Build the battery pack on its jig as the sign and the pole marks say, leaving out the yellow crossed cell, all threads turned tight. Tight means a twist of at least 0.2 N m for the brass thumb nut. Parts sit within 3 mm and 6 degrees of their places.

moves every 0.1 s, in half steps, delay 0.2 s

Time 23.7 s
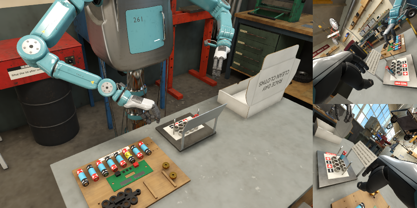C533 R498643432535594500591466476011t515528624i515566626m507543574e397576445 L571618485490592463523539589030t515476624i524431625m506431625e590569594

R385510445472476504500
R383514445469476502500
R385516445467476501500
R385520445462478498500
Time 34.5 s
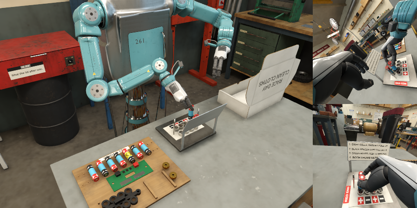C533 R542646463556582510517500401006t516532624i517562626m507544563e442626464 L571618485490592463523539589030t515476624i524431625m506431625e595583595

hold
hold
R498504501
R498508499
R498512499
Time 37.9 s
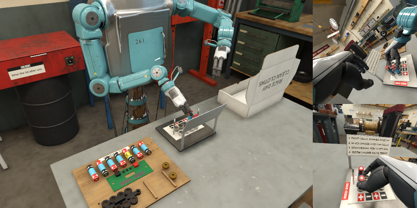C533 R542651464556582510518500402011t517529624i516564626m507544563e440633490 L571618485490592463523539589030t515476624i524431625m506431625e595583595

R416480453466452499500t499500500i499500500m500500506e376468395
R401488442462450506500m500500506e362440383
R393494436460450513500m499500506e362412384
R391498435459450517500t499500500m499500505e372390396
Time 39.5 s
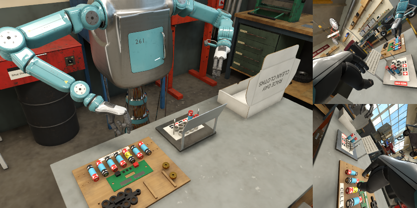C533 R472648423526593475596473498012t515528624i515566626m506544574e378569446 L571618485490592463523539589030t515476624i524431625m506431625e595583595

R478504487493492504500
R478504487493492504500
R478504487490490503500
R476506490490490503500
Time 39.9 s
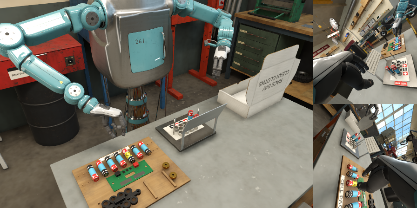C533 R467649420525592471597476507012t515528624i515566626m506544574e377566446 L571618485490592463523539589030t515476624i524431625m506431625e595583595

R476506490492490502500e499484498 Le498498501
R476506488490490501500e501488498
R479506483489490499500e501488498
R479502483488490501500e511472487 Le500502500
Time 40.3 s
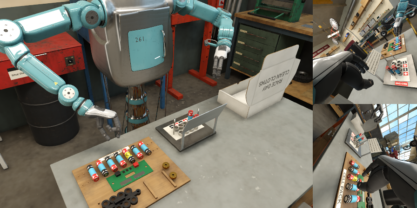C533 R462650418525591468596479516012t515528624i515566626m506544574e377563446 L571618485491592462523539589030t515476624i524431625m506431625e594582595

R476504488490488501500e513474486
R476508488488488501500e511480489
R475508486488488501500
R477506484488488501500
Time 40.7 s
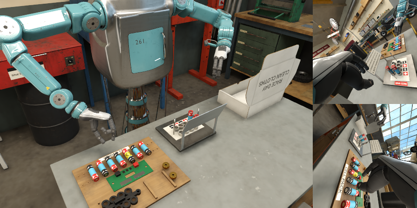C533 R458650415528589463595480524012t515528624i515566626m506544574e378559445 L571618485490592463523539589030t515476624i524431625m506431625e595584595

R468510482485486500500
R445520465470476496500
R427528454454470490500
R434536456450474483500
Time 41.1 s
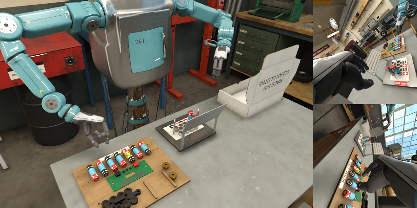C533 R452652411531585457592483535012t515528624i515566626m506544574e379558443 L571618485490592463523539589030t515476624i524431625m506431625e595584595

R456536467455482481500e473594547
R480532479471492485500e483582542
R495526489485500492500
R504514493
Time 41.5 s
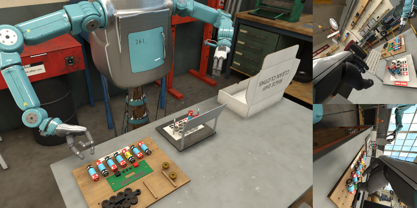C533 R440658402549563440582490556012t515528624i515566626m506544574e375571450 L571618485490592463523539589030t515476624i524431625m506431625e595584595

hold
R500500500500500500500
hold
hold
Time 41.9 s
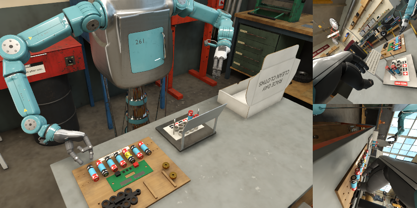C533 R440661400551557436582490557012t515528624i515566626m506544574e374578453 L571618485490592463523539589030t515476624i524431625m506431625e595584595

R507510494
R511520489501500502500
R513524486
R509524489
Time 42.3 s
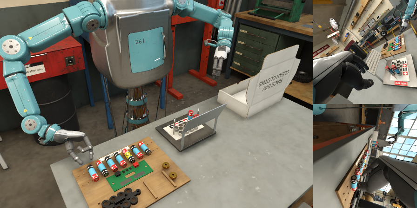C533 R440662399551557436582490557012t515528624i515566626m506544574e374580454 L571618485490592463523539589030t515476624i524431625m506431625e595584595

R508522490
R506520492
R505512495
R501504498
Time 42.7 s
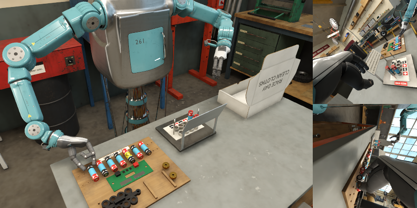C533 R442667397551557436582491557012t515528624i515566626m506544574e377586454 L571618485490592463523539589030t515476624i524431625m506431625e595584595

hold
hold
Rt500505500i500494500
R500502500502502499500
Rt501505500i500497499
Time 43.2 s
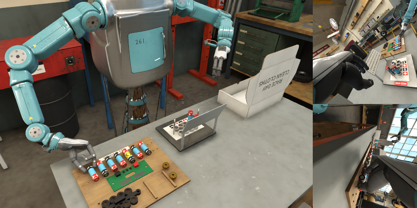C533 R443668396551557436582491557011t514528624i515565626m506544574e378588454 L571618485490592463523539589030t515476624i524431625m506431625e595584595

R500500500500500500500t501504499i501493498
Rt501511497i502486496m500500498
Rt502518494i503479493m500500497
Rt503520493i504479492m500500497
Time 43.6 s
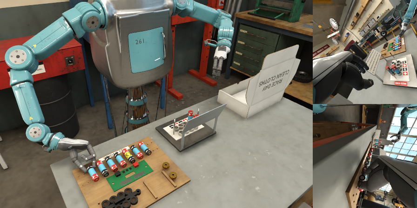C533 R443668396551558436582490556007t515531625i515563626m506544574e378588454 L571618485490592463523539589030t515476624i524431625m506431625e595584595

R499498498m500500497
R499482498t502519493m500500497
R502464501501500502500m500500497
R519450509515500508500m500500497
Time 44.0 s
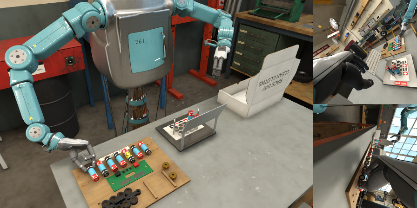C533 R443668396551558436582490556006t515532624i516561626m506544571e378588454 L571618485490592463523539589030t515476624i524431625m506431625e595584595

R541442520530504512500
R569438533542514509500m500500497
R592440547550524501500
R602446553552532494500m500500497
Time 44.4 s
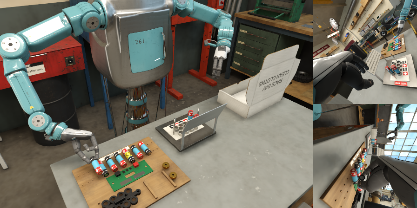C533 R447659398547567442583489554006t515531624i517561626m506544567e376576450 L571618485490592463523539589030t515476624i524431625m506431625e595584595

R602450555553536488500
R600456553553536483500
R597462552553534483500t503519493m500501499
R596464548553534483500
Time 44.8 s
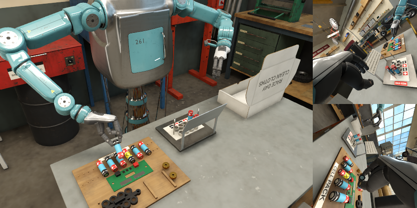C533 R470647411539585464592468523006t515531624i517561626m506544564e377571447 L571618485490592463523539589030t515476624i524431625m506431625e595584595

R598466548553532483500
R599470550554532485500
R599474551555530487500
R602476553556530491500
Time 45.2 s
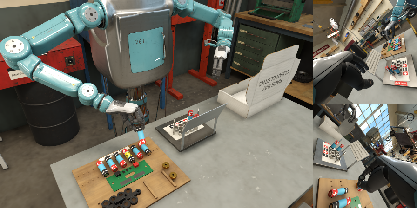C533 R490640422543589488588455484007t516531624i517561626m506545563e383577443 L571618485490592463523539589030t515476624i524431625m506431625e595584595

R604480554556530493500
R607484556555532495500
R609490557552532500500e603586505
R610502559547536506500e620586515
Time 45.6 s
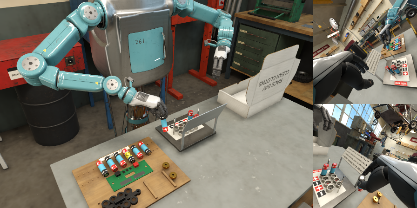C533 R513636435549586515577464448007t516531624i517561626m506545563e396590439 L571618485491592463523538589030t515476624i524431625m506431625e595584595

R607516558542538511500
R586538547533538516500
R560550535521534517500
R529550521510522512500
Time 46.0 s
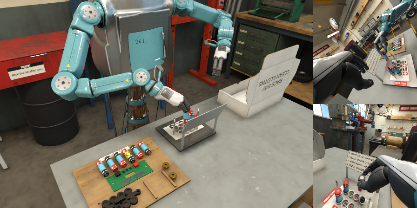C533 R536637447551580530561490421007t516531624i517561626m506545563e420609441 L571618485490592463523538590030t515476624i524431625m506431625e595584595

R508540508502510506500
R500524500
hold
hold
